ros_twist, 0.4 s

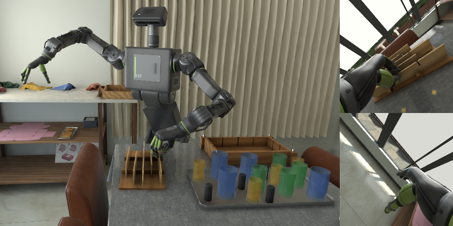R 355 -525 1007, 0 0 -100, 78 -63 0, 96, tips 15 -12 123, 21 106 124, 4 106 125, -13 107 122, -28 104 102. L 537 278 808, 12 -23 -97, -42 87 -26, 0, tips 15 -40 123, 22 -55 125, 4 -56 123, -10 -40 66, -22 -39 59. Base. Camera 1454 669 1219, -91 -35 -24, -37 93 4

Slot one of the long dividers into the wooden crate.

right_twist: {linear: {x: -0.001, y: 0.001, z: 0.001}, angular: {x: -0.01, y: 0.00, z: 0.00}}
right_gripper: {position: 0.096}
right_thumb: {thumb_x: 0.000, thumb_y: 0.000, thumb_z: 0.000}
right_index: {index_x: 0.000, index_y: 0.000, index_z: 0.000}
right_middle: {middle_x: 0.000, middle_y: 0.000, middle_z: 0.000}
right_ring: {ring_x: 0.000, ring_y: 0.000, ring_z: 0.000}
right_little: {little_x: 0.000, little_y: 0.000, little_z: 0.000}
left_twist: {linear: {x: 0.000, y: -0.004, z: 0.013}, angular: {x: 0.32, y: 0.14, z: -0.21}}
left_gripper: {position: 0.000}
left_thumb: {thumb_x: 0.000, thumb_y: 0.000, thumb_z: 0.000}
left_index: {index_x: 0.000, index_y: 0.000, index_z: 0.000}
left_middle: {middle_x: 0.000, middle_y: 0.000, middle_z: 0.000}
left_ring: {ring_x: 0.000, ring_y: 0.000, ring_z: 0.000}
left_little: {little_x: 0.000, little_y: 0.000, little_z: 0.000}
cmd_vel: {linear: {x: 0.000, y: 0.000}, angular: {z: 0.000}}
